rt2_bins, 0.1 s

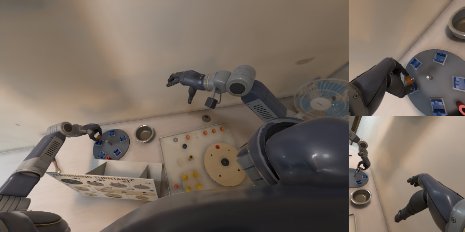R 432 -148 421, 32 27 -91, 70 58 42, 96, tips 15 -12 123, 21 106 124, 4 106 125, -13 107 122, -28 104 102. L 525 354 87, -21 6 -98, -91 36 21, 16, tips 15 -24 124, 15 -64 126, 7 -45 63, -10 -42 56, -22 -41 51. Base. Head -17 57. Camera 100 -20 787, 52 -16 -84, -30 -95 0

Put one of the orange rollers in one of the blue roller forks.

0 128 128 128 128 128 128 0 128 128 128 128 128 128 128 128 128 128 128 128 128 128 128 127 132 124 128 128 128 253 128 128 128 128 128 128 128 128 128 128 128 128 128 128 128 128 128 128 128 128
